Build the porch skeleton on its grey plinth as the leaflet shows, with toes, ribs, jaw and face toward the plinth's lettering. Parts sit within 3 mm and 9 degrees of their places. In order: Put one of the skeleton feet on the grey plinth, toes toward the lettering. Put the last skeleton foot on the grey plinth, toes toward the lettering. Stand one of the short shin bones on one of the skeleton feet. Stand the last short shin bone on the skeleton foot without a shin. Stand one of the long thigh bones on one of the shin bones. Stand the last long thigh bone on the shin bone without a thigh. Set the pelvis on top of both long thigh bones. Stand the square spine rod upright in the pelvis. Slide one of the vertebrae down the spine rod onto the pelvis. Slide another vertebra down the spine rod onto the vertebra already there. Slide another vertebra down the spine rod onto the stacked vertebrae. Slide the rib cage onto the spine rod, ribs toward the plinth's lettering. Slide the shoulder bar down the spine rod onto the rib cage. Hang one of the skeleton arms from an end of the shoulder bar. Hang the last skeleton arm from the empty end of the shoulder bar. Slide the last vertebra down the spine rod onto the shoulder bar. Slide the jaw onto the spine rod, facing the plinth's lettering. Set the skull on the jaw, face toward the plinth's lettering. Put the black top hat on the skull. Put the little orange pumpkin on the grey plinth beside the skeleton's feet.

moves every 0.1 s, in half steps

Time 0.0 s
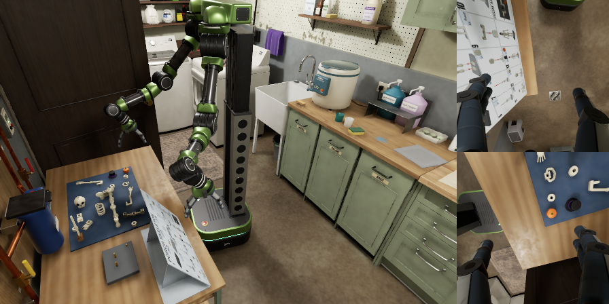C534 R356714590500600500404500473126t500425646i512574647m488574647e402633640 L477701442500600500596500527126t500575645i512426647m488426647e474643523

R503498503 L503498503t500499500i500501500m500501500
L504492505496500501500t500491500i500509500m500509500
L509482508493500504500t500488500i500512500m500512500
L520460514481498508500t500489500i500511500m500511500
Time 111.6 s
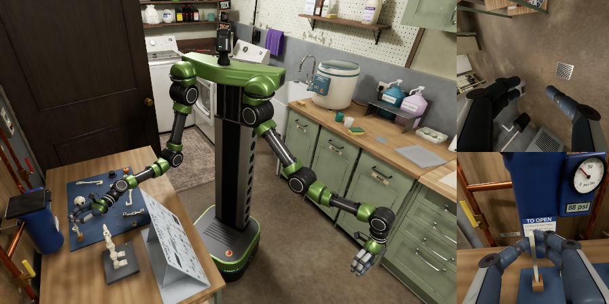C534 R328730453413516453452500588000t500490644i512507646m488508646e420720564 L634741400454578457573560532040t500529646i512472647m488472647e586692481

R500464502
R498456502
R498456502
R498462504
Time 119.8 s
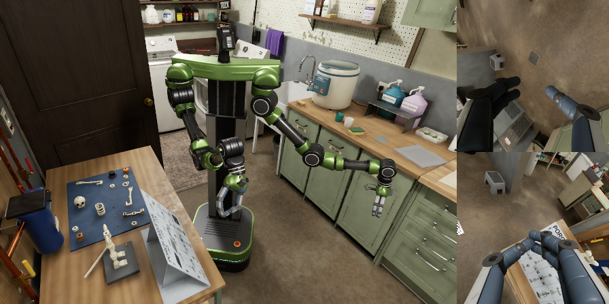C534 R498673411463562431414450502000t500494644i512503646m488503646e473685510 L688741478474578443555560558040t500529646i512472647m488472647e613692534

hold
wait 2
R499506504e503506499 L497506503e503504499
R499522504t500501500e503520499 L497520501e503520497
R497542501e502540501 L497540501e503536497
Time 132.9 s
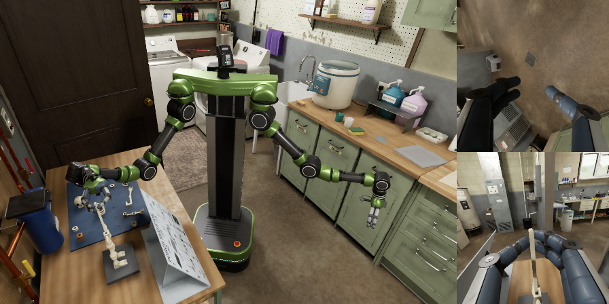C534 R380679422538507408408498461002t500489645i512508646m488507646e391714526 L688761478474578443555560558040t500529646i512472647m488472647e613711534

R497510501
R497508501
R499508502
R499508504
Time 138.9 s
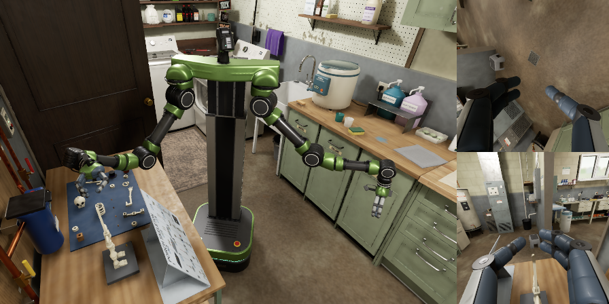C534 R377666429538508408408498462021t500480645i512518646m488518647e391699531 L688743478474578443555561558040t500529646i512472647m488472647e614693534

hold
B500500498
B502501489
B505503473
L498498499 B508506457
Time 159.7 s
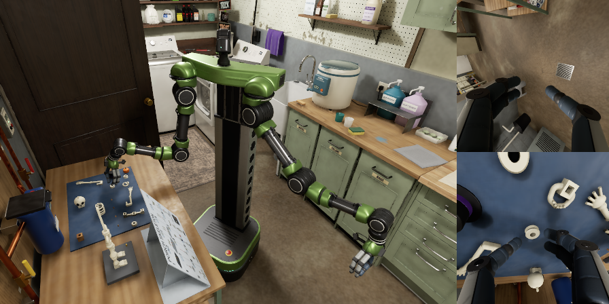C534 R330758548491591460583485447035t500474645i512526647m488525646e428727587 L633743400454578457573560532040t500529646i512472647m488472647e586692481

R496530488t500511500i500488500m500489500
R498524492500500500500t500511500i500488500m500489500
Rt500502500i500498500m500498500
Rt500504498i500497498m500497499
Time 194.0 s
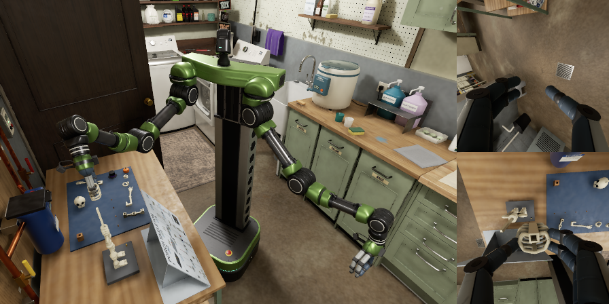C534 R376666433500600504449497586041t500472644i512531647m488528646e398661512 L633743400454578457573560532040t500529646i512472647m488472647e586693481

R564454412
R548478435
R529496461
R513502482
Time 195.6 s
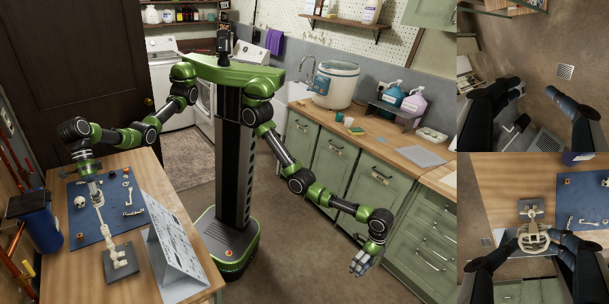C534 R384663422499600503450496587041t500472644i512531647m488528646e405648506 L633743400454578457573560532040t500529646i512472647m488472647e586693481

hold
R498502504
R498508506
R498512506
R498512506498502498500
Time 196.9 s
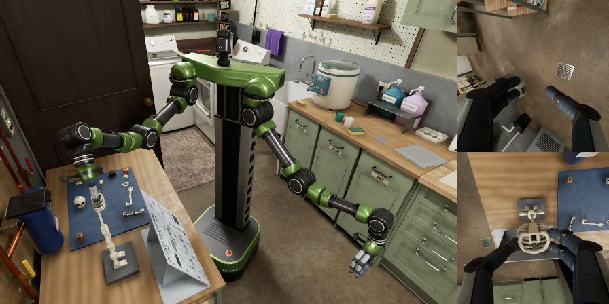C534 R384668422500600503451498587041t500472644i512531647m488528646e405653507 L633743400454578457573560532040t500529646i512472647m488472647e586693481

R500510504
R500510504
R500510504
hold
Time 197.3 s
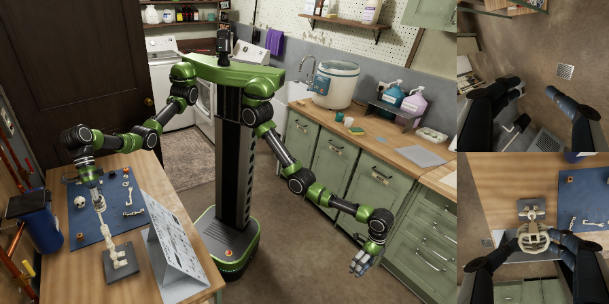C534 R384670422500600503451497587041t500472644i512531647m488528646e405654507 L633743400454578457573560532040t500529646i512472647m488472647e586693481

hold
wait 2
R498502504
R498508502500498500500
R498516502
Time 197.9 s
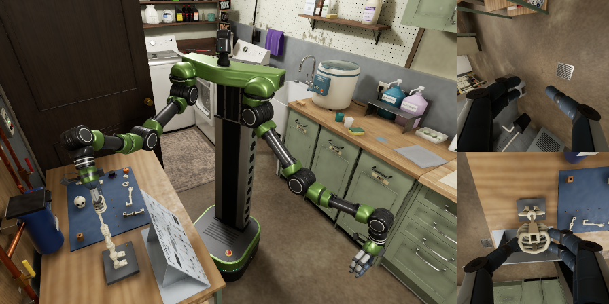C534 R384671422500600503451497587041t500472644i512531647m488528646e405655507 L633743400454578457573560532040t500529646i512472647m488472647e586693481

R500522502
R500530504
R500540504
R500550504
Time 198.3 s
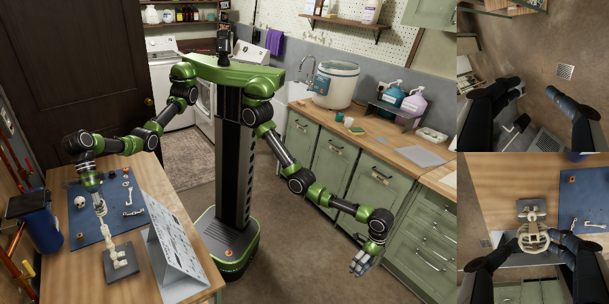C534 R384676422500600503450497587041t500472644i512531647m488528646e405658508 L633743400454578457573560532040t500529646i512472647m488472647e586693481

R498558504
R498562504
R498562502500500502500
R500556504
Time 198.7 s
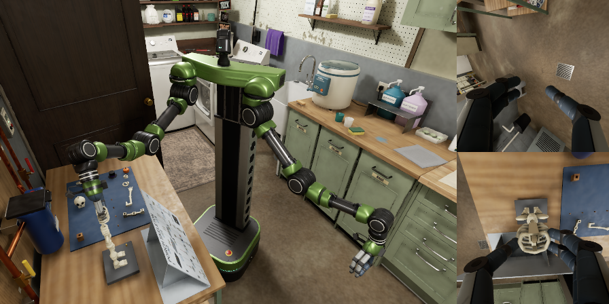C534 R384686422499600503450497587041t500472644i512531647m488528646e406664509 L633743400454578457573560532040t500529646i512472647m488472647e586693481

R500548504
R500538504
R500528504
hold
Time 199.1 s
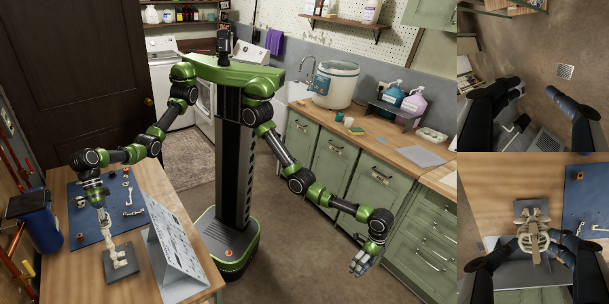C534 R384693422499600503450497587041t500472644i512531647m488528646e406667510 L633743400454578457573560532040t500529646i512472647m488472647e586693481

hold
hold
R498502502t500510498
Rt500505499i500493498m500496499
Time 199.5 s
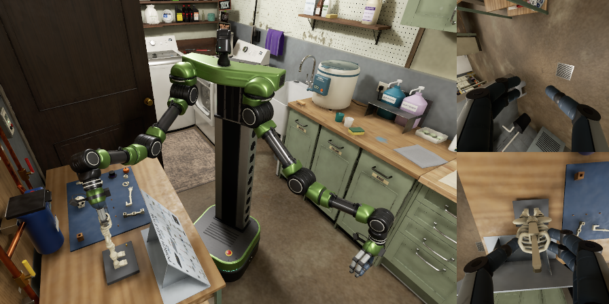C534 R384694422499600503450497587041t500472644i512531647m488529646e407668511 L633743400454578457573561532040t500529646i512472647m488472647e586693481

Rt500495501i500502500m500505500
Rt500488501i500508500m500511500
R500502504t500486501i500509500m500512500
Rt500487501i500509500m500509500
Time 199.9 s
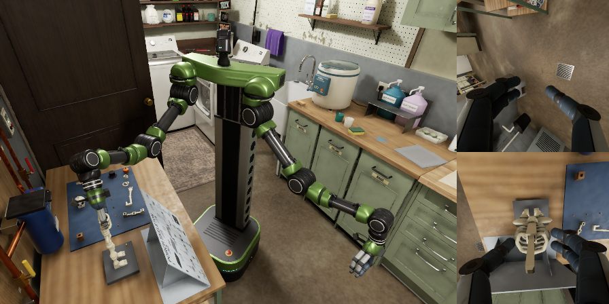C534 R384694422499600503450497587060t500461645i512538647m488538646e407668511 L633743400454578457573560532040t500529646i512472647m488472647e586693481

Rt500492500i500504500m500504500
Rt500499500i500501500
R500496504
R500486504
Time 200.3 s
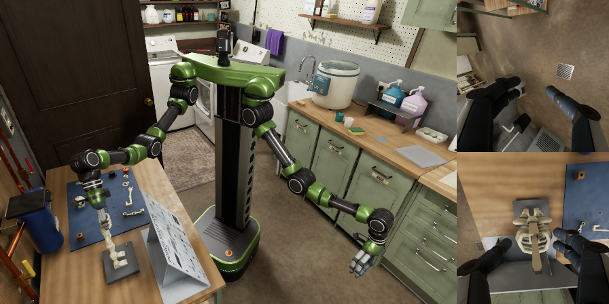C534 R384694422499600503450497587066t500458645i512541647m488540646e407668511 L633743400454578457573560532040t500529646i512472647m488472647e586693481

R500470504496498502500t500496500i500505500m500505500
R500450506484496508500t500487500i500513500m500514500
R500438512471490519500t500479500i500521500m500522500
R503440524455478537500t500480500i500521500m500521500
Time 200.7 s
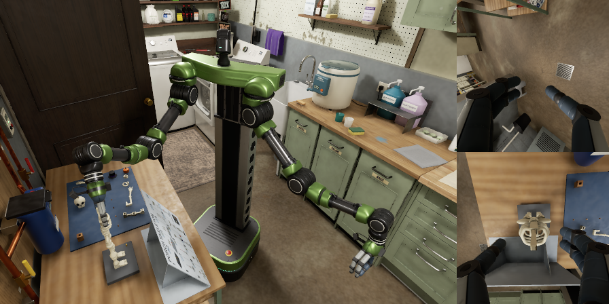C534 R384686422492599493447502585095t500443646i512555647m488556647e407671512 L633743400454578457573560532040t500529646i512472647m488472647e586693481

R503452536446466558500
R505468548446456574500
R504480554452450585500
R502488558463446593500t500499500
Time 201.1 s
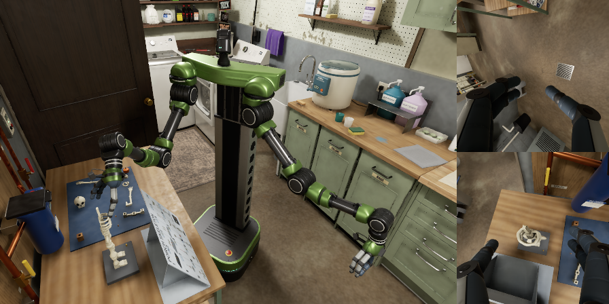C534 R383681428460582458427499568114t500434646i512565647m488565647e414691522 L633743400454578457573561532040t500529646i512472647m488472647e586693481

R500494560473446597500
R498500562481446599500
R498504564489446600500
R498506564497448602500
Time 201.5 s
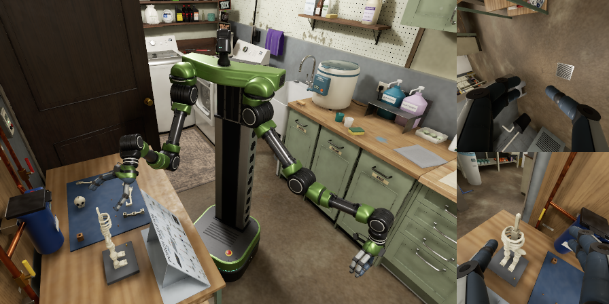C534 R383680438440546435420460545115t500433646i512565647m488565647e421708537 L633743400454578457573561532040t500529646i512472647m488472647e586693481

R496506566503450604500
R494508566509450604500
R494510566513450604500
R494512564519452604500
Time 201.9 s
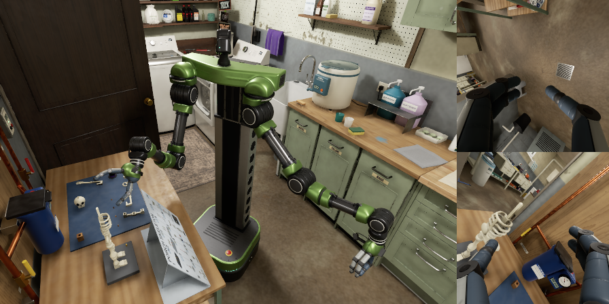C534 R382681448444514418448418522115t500433646i512565647m488565647e426718553 L633743400454578457573561532040t500529646i512472647m488472647e586693481

R494514564525452603500
R492514564529454601500
R492516566533454599500
R492520566539454599500
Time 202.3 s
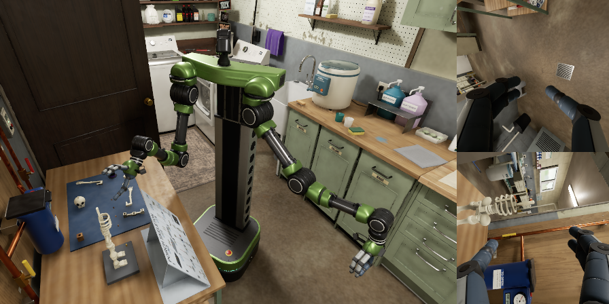C534 R381683458464501407500400499115t500433646i512565647m488565647e428723566 L633743400454578457573561532040t500529646i512472647m488472647e586693481

R492524564543454597500
R492528564547454595500
R492534562551454593500
R492542562557454590500
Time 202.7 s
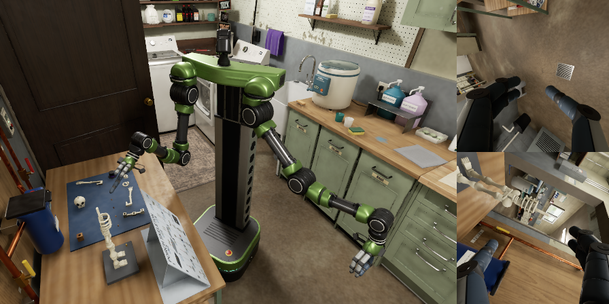C534 R380688468487513402554418481115t500433646i512565647m488565647e430725573 L633743400454578457573561532040t500529646i512472647m488472647e586693481

R492548562560454586500
R492556560564452582500
R492566558568450578500
R494578556572448572500
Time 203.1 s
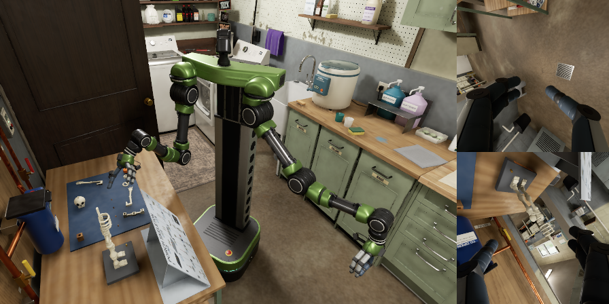C534 R379698477499546411590461479115t500433646i512565647m488565647e430726575 L633743400454578457573561532040t500529646i512472647m488472647e586693481

R494590554578446566500
R493602552582444560500
R495612550586442552500
R495626546587440544500
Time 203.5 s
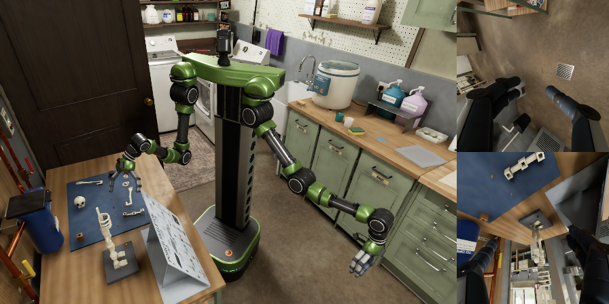C534 R379717486502581442600499502115t500433646i512565647m488565647e430726576 L633743400454578457573560532040t500529646i512472647m488472647e586693481

R495636542589438535500
R495646536587440526500
R497646530578448516500
R497626522560462508500
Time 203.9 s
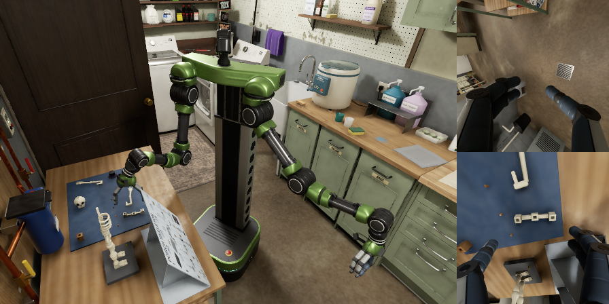C534 R378741493501599487593504535115t500433646i512565647m488565647e431725574 L633743400454578457573560532040t500529646i512472647m488472647e586693481

R498596516540476503500
R500558510
R500528506
hold
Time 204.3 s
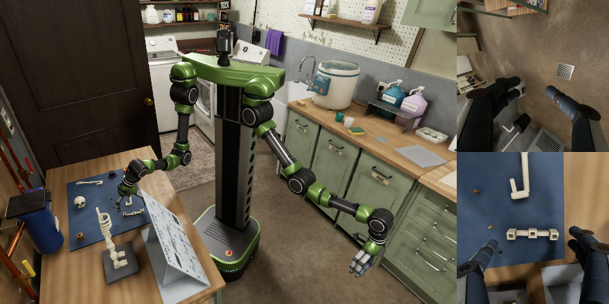C534 R378751494501600500591499542115t500433646i512565647m488565647e431725573 L633743400454578457573560532040t500529646i512472647m488472647e586693481

hold
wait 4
R500498500
hold
hold
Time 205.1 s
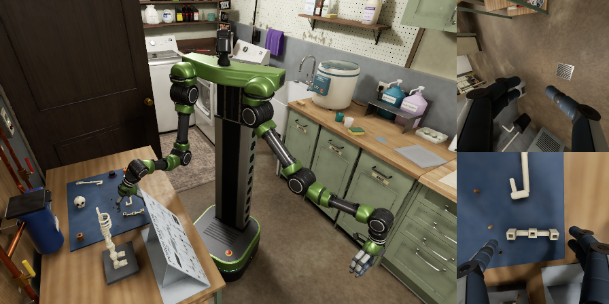C534 R378751494501600500591499542115t500433646i512565647m488565647e431725573 L633743400454578457573560532040t500529646i512472647m488472647e586693481

hold
hold
R498504502
R498510502
R500522502502500500500
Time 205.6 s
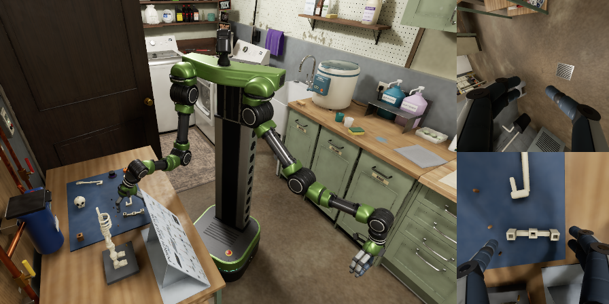C534 R378752494501600500591499542115t500433646i512565647m488565647e431725573 L633743400454578457573560532040t500529646i512472647m488472647e586693481

R500530502
R500536502502502500500
R500538502t500504500i500497500m500496500
R500532502t500512500i500489500m500488500
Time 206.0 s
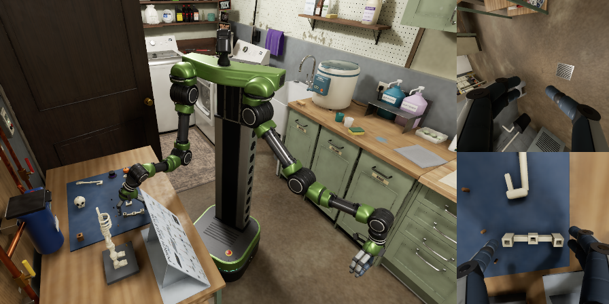C534 R378758494501600501591499542111t500435646i512564647m488563647e432726574 L633743400454578457573560532040t500529646i512472647m488472647e586693481

R500522502
R500512504t500501500i500500499m500499500
Rt500503501i500500501m500497501
Rt500509502i500496501m500492502
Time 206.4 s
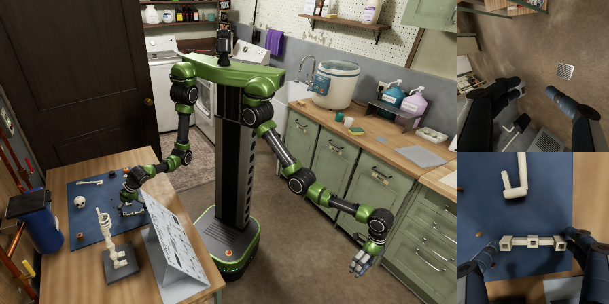C534 R378760494501600501591499541101t500440646i512559647m488559647e432726575 L633743400454578457573560532040t500529646i512472647m488472647e586693481

Rt500514501i500491501m500489501
Rt500513501i500492501m500490501
Rt500513500i500493500m500487500
R500494502t500513500i500494500m500483501
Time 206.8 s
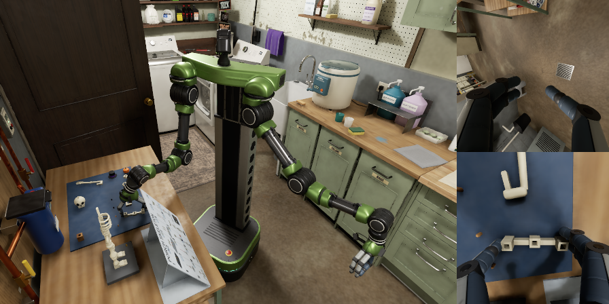C534 R378760494501600501591499541093t500445646i512549648m488560646e432726575 L633743400454578457573560532040t500529646i512472647m488472647e586693481

R498484502m500482501
R498470502t500512500i500496499m500480501
R498462502m500481501
R500462502t500510500i500500499m500484501
